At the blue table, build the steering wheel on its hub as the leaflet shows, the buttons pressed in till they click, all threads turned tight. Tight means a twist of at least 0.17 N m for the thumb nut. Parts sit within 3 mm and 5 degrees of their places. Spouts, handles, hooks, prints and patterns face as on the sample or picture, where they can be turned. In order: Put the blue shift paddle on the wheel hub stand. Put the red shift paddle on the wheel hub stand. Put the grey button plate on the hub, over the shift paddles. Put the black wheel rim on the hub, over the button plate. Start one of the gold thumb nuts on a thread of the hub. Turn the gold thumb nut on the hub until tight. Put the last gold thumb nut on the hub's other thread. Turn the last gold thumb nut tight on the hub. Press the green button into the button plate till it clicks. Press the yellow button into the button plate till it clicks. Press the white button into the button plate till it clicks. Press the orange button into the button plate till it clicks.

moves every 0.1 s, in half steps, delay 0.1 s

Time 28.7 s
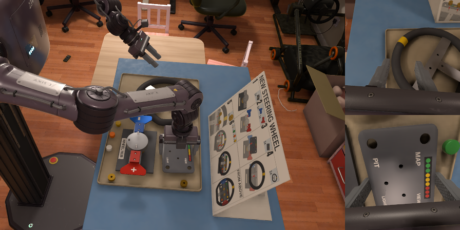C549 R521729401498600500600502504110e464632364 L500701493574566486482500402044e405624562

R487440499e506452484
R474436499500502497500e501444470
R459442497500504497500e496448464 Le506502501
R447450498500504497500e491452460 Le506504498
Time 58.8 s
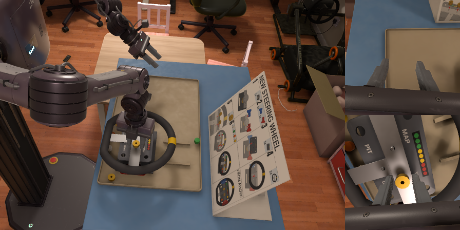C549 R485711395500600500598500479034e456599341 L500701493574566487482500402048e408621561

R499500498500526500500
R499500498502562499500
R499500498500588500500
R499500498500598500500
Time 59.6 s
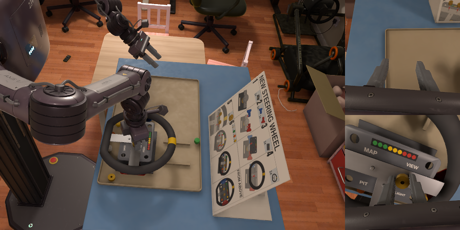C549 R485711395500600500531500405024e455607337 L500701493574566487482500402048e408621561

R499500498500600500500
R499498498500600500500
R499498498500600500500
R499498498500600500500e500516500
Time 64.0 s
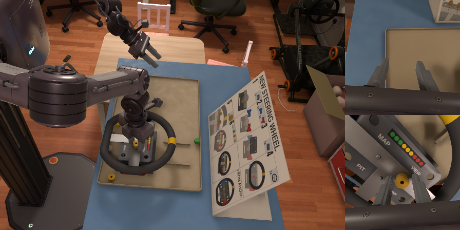C549 R485711395500600500580500440034e456600341 L500701493574566487482500402048e408621561

R499498498500426500500
R498500497500456500500
R499498498502492499500
R499500498502526499500
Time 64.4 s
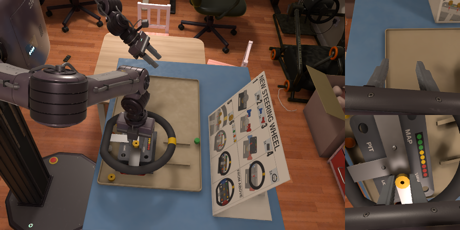C549 R485711395500600500598500482024e456600341 L500701493574566487482500402048e408621561

R499500498500562500500
R499500498500588500500
R499500498500598500500
R499500498500602500500
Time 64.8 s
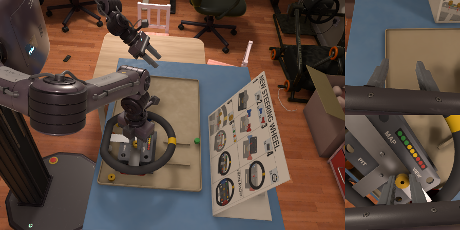C549 R485711395500600500577500437023e456603339 L500701493574566487482500402048e408621561

R499500498500600500500e500520493
R499500498500600500500
R499500498500600500500
R499500498500600500500
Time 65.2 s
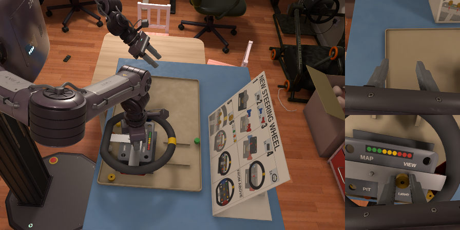C549 R485711395500600500512500401023e455608336 L500701493574566487482500402048e408621561

R499500498500600500500e499520496
R499500498500600500500
R499500498500600500500
R498500497500600500500e500514500
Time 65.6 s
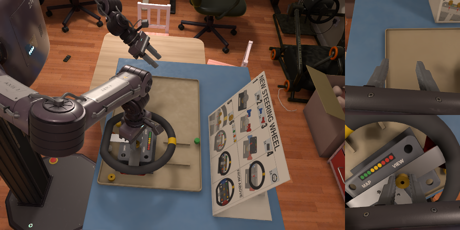C549 R485711395500600500440501420023e455612334 L500701493574566487482500402048e408621561

R498500497500600500500
R498500497500600500500
R498500497500600500500e502506503 Le506500501
R498500497501600502500e502496506
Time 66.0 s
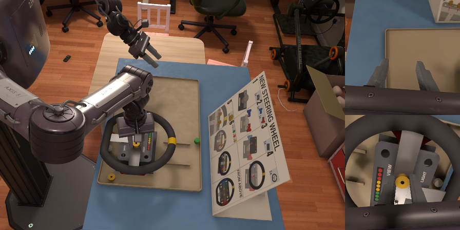C549 R485711395501600500401501483023e454616333 L500701493574566487482500402048e408621561

R498500497501600502500
R498500497501600502500e501500504
R498500497501600502500e502492503
R498500497501600502500
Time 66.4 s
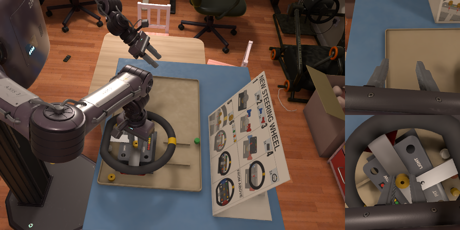C549 R485711395501600500417501555023e454616334 L500700493574566486482499402048e408621561

R498500497501600502500e500504503
R498500497501596502500e502494506
R498500497501574502500
R498500497501548502500
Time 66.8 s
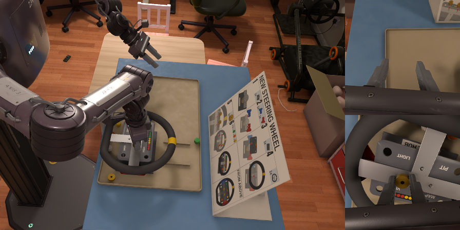C549 R485711395500600500474500597023e455615334 L500701493574566487482500402048e408620561

R498500497501524502500
hold
hold
R498500497501482502511
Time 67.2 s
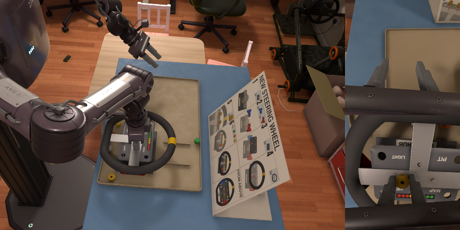C549 R485711395500600500490500599023e454616334 L500701493574566486482500402048e408621561

R498500497501462502500
R498500497501436502500
R497498500503412500500e503480508
R497498500502400499500
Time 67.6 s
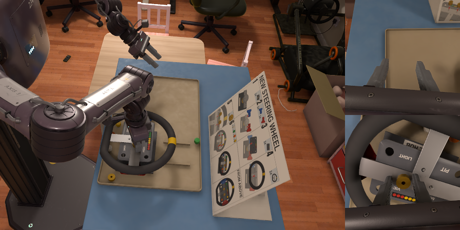C549 R485712395500600500456500590034e454616334 L500701493574566487482500402048e408621561

R497498500500398500500
R497498500500400500500
R497498500500400500500e504478509
R497500500500400500500
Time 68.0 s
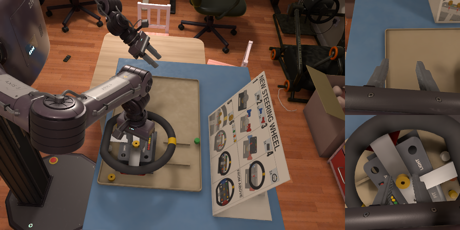C549 R485711395500600500410500543034e455611335 L500701493574566486482499402048e408621561

R499500498500400500500
R498500497502400499500e503480510
R498498497502400499500
R496498498500400500500
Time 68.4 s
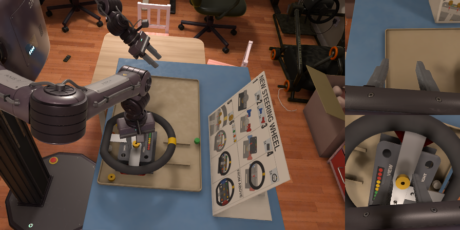C549 R485711395500600500409500460034e455606337 L500701493574566487482500402048e408621561

R497498500500400500500e503476515
R499498498500400500500
R497498500500402500500
R497500500502400499500e502492506
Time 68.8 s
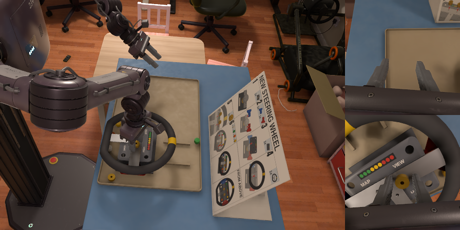C549 R485711395500600500461500408034e456601340 L500701493574566487482500402048e408621561

R499500498502400499500
R498500497500400500500e502506499
R498498497500400500500
R499498498502400499500e500502500
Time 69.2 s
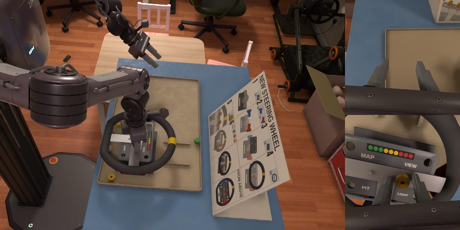C549 R485711395500600500536500407034e456600341 L500701493574566487482500402048e408621561

R499498498502400499500e500502500
R496500498500402500500
R499498498500404500466e502504503
R499498498500426500500
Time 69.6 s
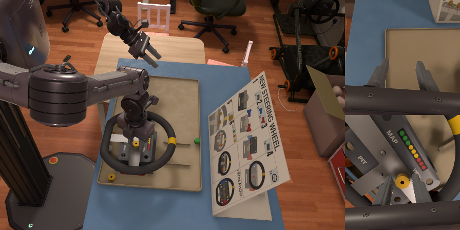C549 R485711395500600500590500456034e456599341 L500701493574566487482500402048e408621561

R498500497500456500500
R497500500500492500500
R499500498500526500500
R499500498502562499500
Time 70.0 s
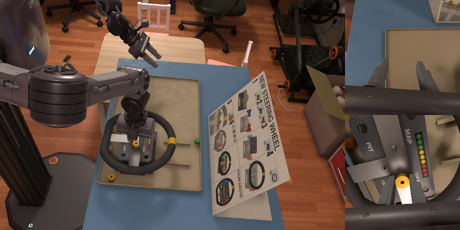C549 R485711395500600500598500478023e456600341 L500701493574566487482500402048e408621561

R499500498500588500500
R499500498500598500500
R499500498500602500500
R499500498500600500500e500518493
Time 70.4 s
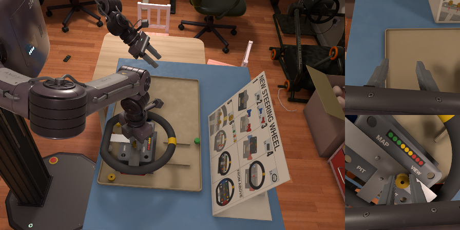C549 R485711395500600500564500423023e456604338 L500701493574566487482500402048e408621561

R499500498500600500500
R499500498500600500500
R499500498500600500500
R499500498500600500500
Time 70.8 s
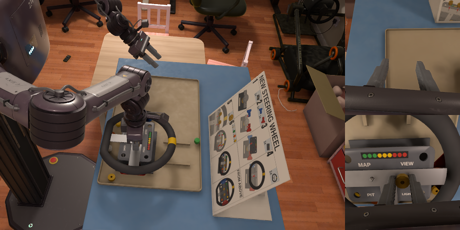C549 R485711395500600500493500400023e455609336 L500701493574566487482500402048e408621561

R499500498500600500500e501516502
R499500498500600500500
R499500498500600500500
R498500497500600500500
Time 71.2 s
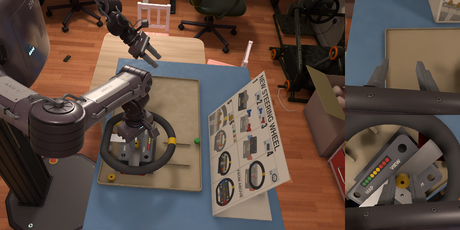C549 R485711395500600500426500432023e455613334 L500701493574566486482500402048e408621561

R498500497500600500500
R498500497500600500500e501502502
R498500497501600502500e502492506
R498500497501600502500
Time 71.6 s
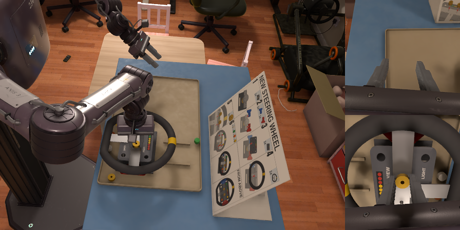C549 R485711395501600500400501502023e454616333 L500700493574566487483499402048e408621561

R498500497501600502500e502500503 Le506502498
R498500497501600502500e502490503
R498500497501600502500
R498500497501600502500e500502500
